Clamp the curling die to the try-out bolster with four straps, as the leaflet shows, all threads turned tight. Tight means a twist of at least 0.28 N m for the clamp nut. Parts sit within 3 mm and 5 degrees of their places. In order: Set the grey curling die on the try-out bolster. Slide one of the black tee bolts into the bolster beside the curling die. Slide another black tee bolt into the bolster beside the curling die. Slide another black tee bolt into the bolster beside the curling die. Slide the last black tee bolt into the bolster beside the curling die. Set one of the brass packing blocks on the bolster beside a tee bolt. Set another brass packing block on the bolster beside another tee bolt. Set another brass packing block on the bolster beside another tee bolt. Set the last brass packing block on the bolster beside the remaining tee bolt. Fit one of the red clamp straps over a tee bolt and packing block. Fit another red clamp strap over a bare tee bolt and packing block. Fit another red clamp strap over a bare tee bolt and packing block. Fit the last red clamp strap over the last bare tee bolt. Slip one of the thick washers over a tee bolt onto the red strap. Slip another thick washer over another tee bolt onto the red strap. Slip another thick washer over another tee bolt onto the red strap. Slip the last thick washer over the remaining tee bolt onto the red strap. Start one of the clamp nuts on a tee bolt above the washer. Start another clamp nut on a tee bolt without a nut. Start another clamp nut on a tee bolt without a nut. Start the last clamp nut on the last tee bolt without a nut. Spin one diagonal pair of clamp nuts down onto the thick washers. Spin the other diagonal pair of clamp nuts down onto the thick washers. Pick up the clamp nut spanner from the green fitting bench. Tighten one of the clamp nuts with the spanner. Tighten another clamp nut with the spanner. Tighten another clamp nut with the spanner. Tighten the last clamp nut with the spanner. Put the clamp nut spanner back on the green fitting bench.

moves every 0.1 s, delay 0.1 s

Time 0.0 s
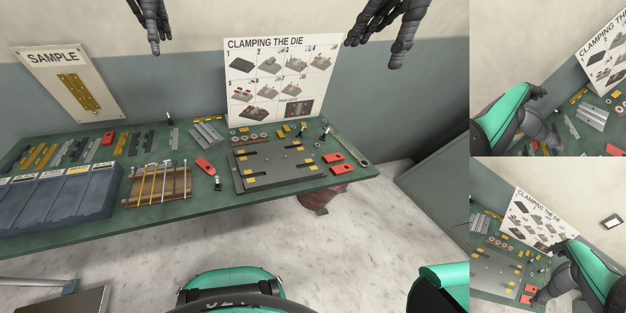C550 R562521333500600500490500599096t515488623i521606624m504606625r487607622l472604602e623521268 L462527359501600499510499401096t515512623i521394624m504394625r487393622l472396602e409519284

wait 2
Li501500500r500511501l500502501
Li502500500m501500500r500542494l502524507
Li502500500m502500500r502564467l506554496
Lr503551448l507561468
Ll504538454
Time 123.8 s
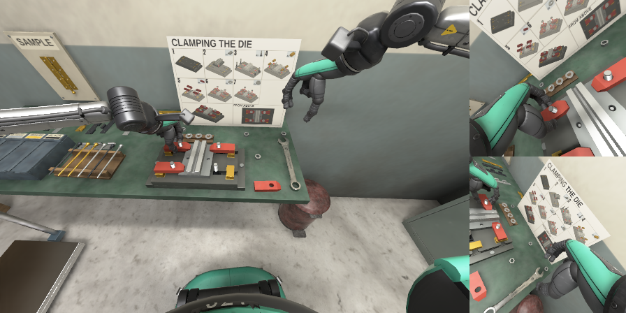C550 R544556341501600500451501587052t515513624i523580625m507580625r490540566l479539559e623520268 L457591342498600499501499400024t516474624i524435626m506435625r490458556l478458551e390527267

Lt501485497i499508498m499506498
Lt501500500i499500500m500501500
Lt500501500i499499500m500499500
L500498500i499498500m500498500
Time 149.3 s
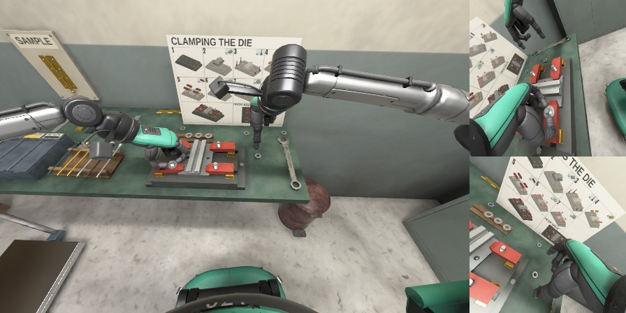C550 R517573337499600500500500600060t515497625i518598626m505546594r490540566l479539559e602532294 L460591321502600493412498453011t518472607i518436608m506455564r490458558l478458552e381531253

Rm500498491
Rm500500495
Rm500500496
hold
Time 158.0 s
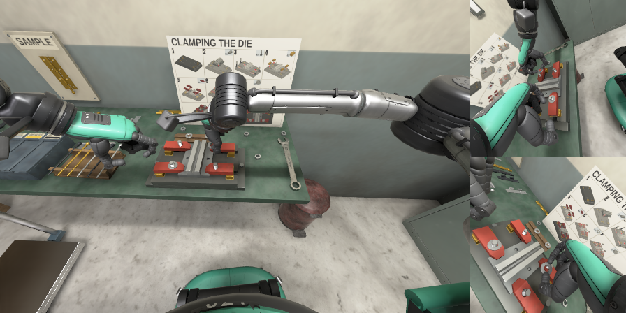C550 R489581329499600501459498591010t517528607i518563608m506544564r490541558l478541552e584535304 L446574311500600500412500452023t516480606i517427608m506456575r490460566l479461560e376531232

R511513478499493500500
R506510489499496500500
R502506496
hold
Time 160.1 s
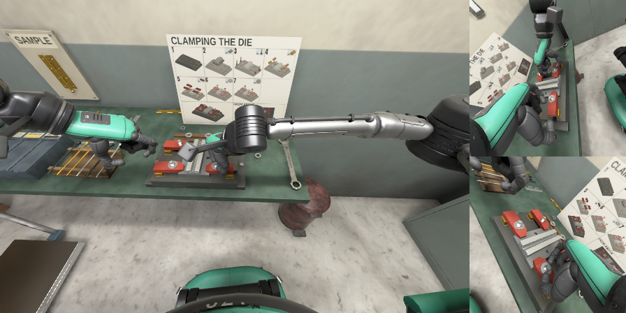C550 R490590320494600494451502587010t518528607i518563608m506544564r490541558l478541552e592540299 L446574310500600500412500452023t516480606i517427608m506456575r490460566l479461560e376531232

R501500500
hold
hold
hold
Rt500501498i501498499 L500496501t500501500i500499500
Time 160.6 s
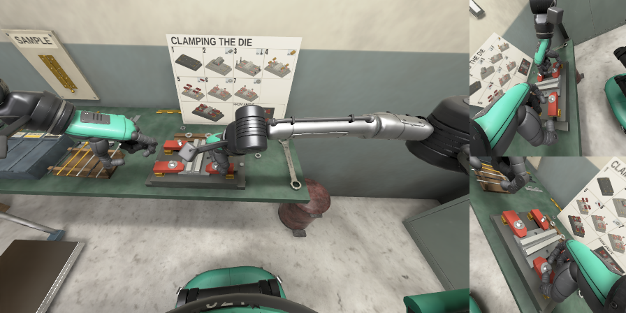C550 R491590320494600494451502587010t518528607i518563608m506544564r490541558l478541552e593540299 L446574310500600500412500452023t516480606i517427608m506456575r490460566l479461560e376531232

Rt500501500i500499500 L501493502500499500500
R500499500t500499500i500501500 L503493510500496500500
R500498499t500498500i500502500 L505496520500491500500
R500495500t500497500i500503500 L507503534500486500500e505490527
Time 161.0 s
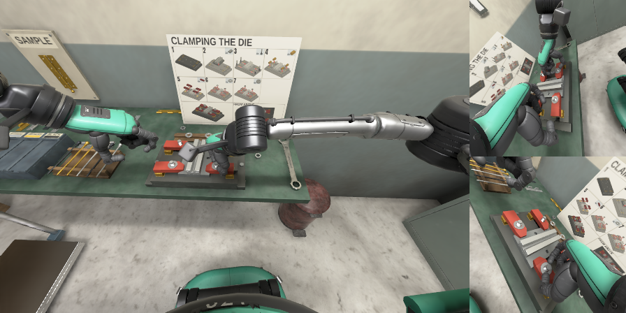C550 R491590320494600494451502587011t518528607i518563608m506544564r490541558l478541552e593540300 L447572313500600500414500449024t516481606i517426608m506456575r490460566l479461560e376530234

R500490500t499495500i499506500m500500502r500500502l500499501 L509511545501481500500e509490534
R503484502t499493499i499509499m500499506r500500503l501498503 L511517551501478501500
R507479504500499499500t499495499m500499507r500499503l501498503 L512521554500476500500
R516477510501500499500m500500506r500500502l500499505 L513522555501475500500
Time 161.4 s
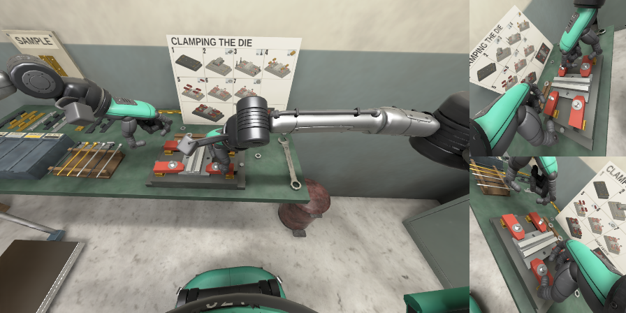C550 R491586320494600495451502587021t517521607i517571608m506543568r490541560l479540554e593539299 L450577332499600499432499427024t516481606i517426608m506456575r490460566l479461560e379527247

R525478516502500498500m500500504r500500502l500500504 L513522555501476500500
R536482523502500498500r500500502 L512522553501477500500e527499543
R542485527502500498500m500500502r500500502l501500502 L511521550501478500500e530500541
R542488526502500498500r500500502 L509519540502482501500e526503532
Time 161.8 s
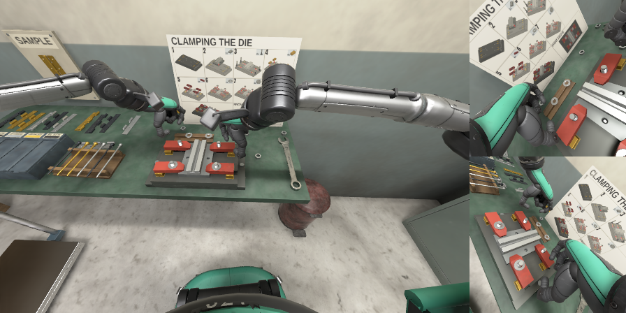C550 R503577328496600497451501587023t517520606i517574607m506543573r490541563l478539559e601534295 L456586355500600499460499408024t516481606i517426608m506456575r490460566l479461560e389526266

R536489522502500498500r500500502 L507518529501487501500e521505523
R524492515502500498500r500500502 L503514517501492500500
R514495509 L500508508501496500500
R507498504501500499500r500499501 L499505502
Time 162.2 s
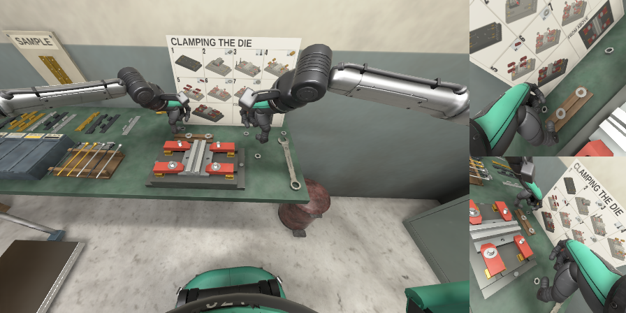C550 R516574337499600500451499587023t516520606i517574607m506543574r490541565l479539560e610533287 L458593366500600499476499403024t516481606i517426608m506456575r490460566l479461560e398528277

hold
R500500500
hold
hold
hold
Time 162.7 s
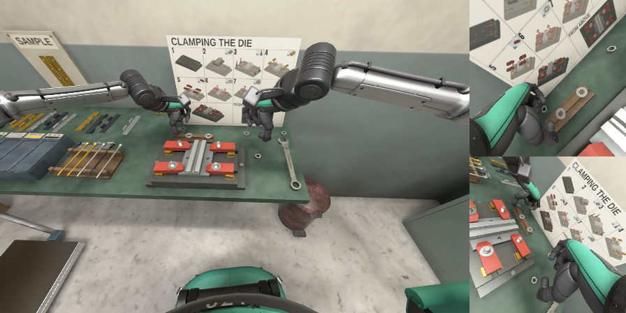C550 R517573338499600501451499587023t516520606i517574607m506543574r490540566l479539560e611533287 L458594366500600500476500403024t516481606i517426608m506456575r490460566l479461560e398529277

L501503499
L502508499
L504515499
L504519499
L504520499
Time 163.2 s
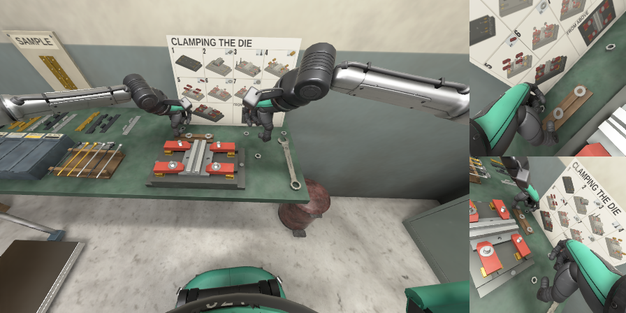C550 R517573338499600501451499587023t516520606i517574607m506543574r490540566l479539560e611533287 L459597366500600500476500403024t516481606i517426608m506456575r490460566l479461560e399530278

L503517499
L502512499
L500506500
L500502500
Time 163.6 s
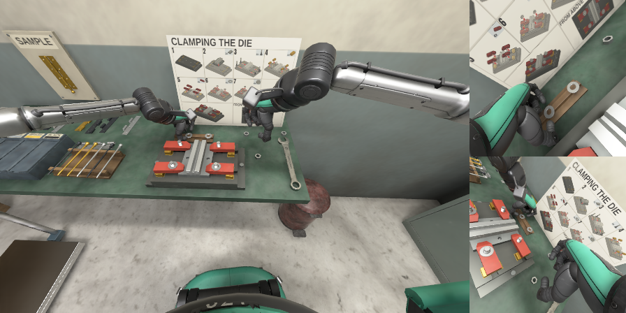C550 R517573338499600501451499587023t516520606i517574607m506543574r490540566l479539560e611533287 L460604366500600500476500403024t516481606i517426608m506456575r490460566l479461560e400533279

hold
hold
hold
Lt500496500i500505500
hold
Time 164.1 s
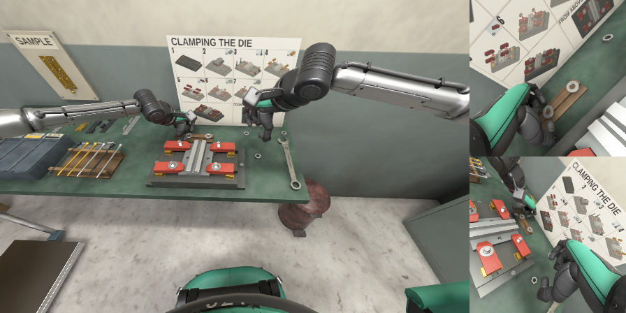C550 R517573338499600501451499587023t516520606i517574607m506543574r490540566l479539560e611533287 L460605366500600500476500403024t516480606i517426608m506456575r490460566l479461560e400534279

Lt501496500i501505500
Li501505500
Lt501498500i501505500
Lt500498500i500505500
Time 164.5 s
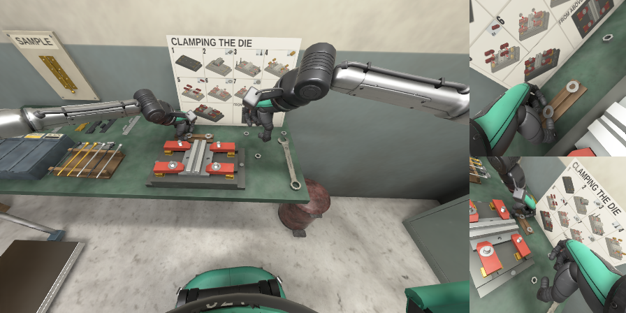C550 R517573338499600501451499587023t516520606i517574607m506543574r490540566l479539560e611533287 L460605366500600500476500403016t517476606i518433608m506456575r490460566l479461560e400534279

Lt500497500i500505500
Lt500496500i500505500
Lt500501500i500501500
Lt500498499i500502498m500500498r500500499l500500499
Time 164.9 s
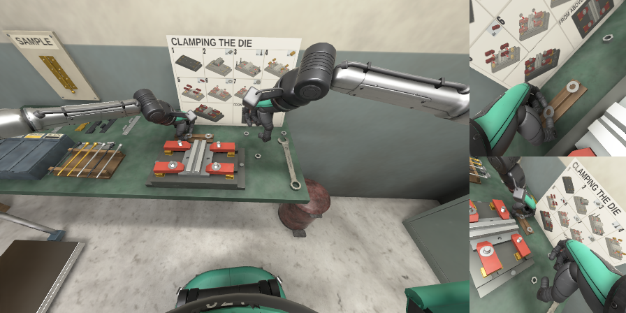C550 R517573338499600501451499587023t516520606i517574607m506543574r490540566l479539560e611533287 L460605366500600500476500403012t517474607i518437608m506456575r490460566l479461560e400534279

Lt500497499i500503498m500500497r500500497l501500497
Lt501495499i501504499m500500497
Lm500500497r500500497
Lm500500497r500500497l500500497
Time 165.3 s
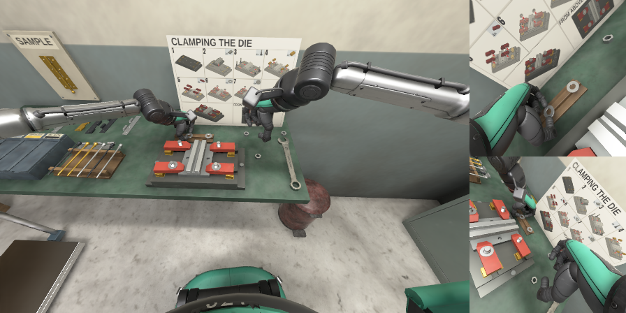C550 R517573338499600501451499587023t516520606i517574607m506543574r490540566l479539560e611533287 L460605366500600500476500403011t517473607i518437608m506456572r490460563l479461557e400534279

Lt500498498m500500497
Lm500500497r500500497
Lm500500497r500499497l500499498
hold
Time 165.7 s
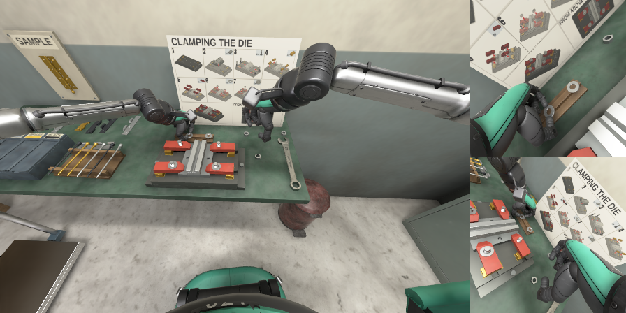C550 R517573338499600501451499587023t516520606i517574607m506543574r490540566l479539560e611533287 L460605366500600500476500403011t517472606i518436608m506456568r490460560l479461554e400533279

Lm500500497
L500500500m500499498r500499499l500499499
L500496500
L500490499e499492499
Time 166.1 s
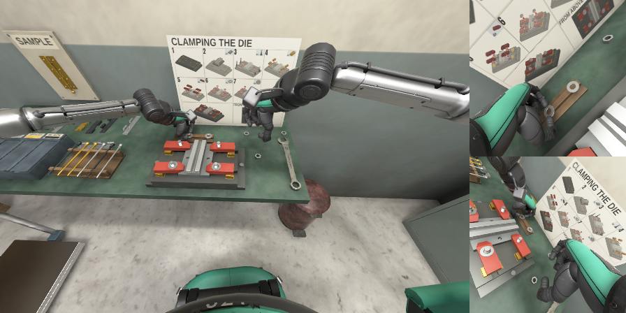C550 R517573338499600501451499587023t516520606i517574607m506543574r490540566l479539560e611533287 L460604366500600500476500403011t517472606i518437608m506456565r490459558l478459553e400533279

L500479497500499500500
L499467495501498500500
L499460488500497500500
L497458479500495500500
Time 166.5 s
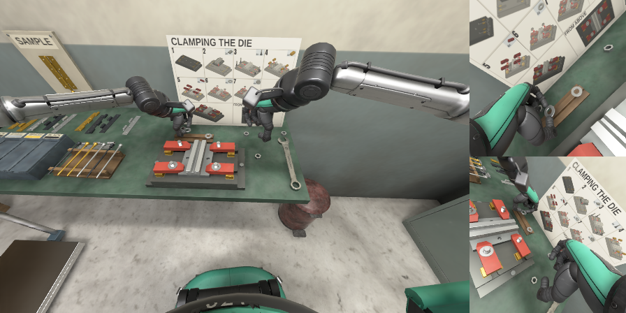C550 R517573338499600501451499587023t516520606i517574607m506543574r490540566l479539560e611533287 L460594364500600501478501402011t517472606i518437608m506455564r490458558l478459552e399530278

L496465470500493500500e485484482
L495479461500490500500e483489479
L495495459499490500500e484496480
Re500498500 L496506464499491500500e488501484
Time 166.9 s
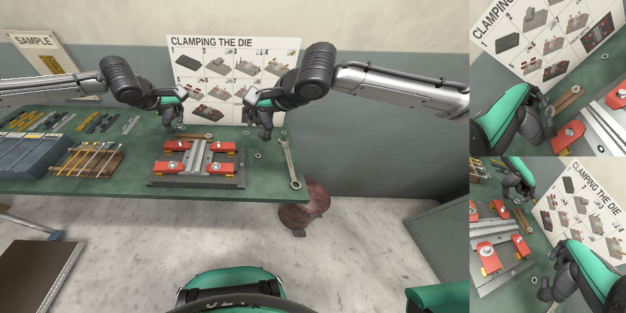C550 R517573337499600501451499587023t516520606i517574607m506543574r490540566l479539560e611532287 L458582351500600501490501401011t517472606i518437608m506455564r490458558l478459552e392523270

L497510476499494500500
L499510487499497500500
L500509494
hold
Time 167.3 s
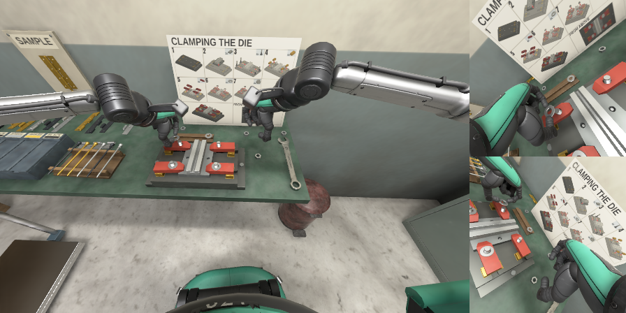C550 R517573338499600501451499587023t516520606i517574607m506543574r490540566l479539560e611532287 L457586342500600500497500400011t517472606i518437608m506455564r490458558l478459552e388524265

hold
hold
L501499500
L503500500501500501500
L505500500503500501500t500498499i500505497r500499499
